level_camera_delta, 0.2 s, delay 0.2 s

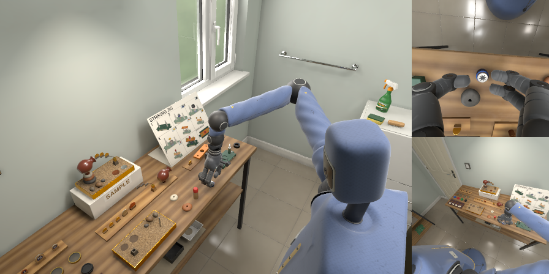R 32 962 977, -5 100 -2, -55 -5 -83, 38, tips 0 -31 159, 15 29 160, -15 29 160. Base. Camera 995, 0 58 82, 100 0 0

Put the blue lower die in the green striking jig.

R501504499502502495501t500500500i500500500m500500500 B500500500
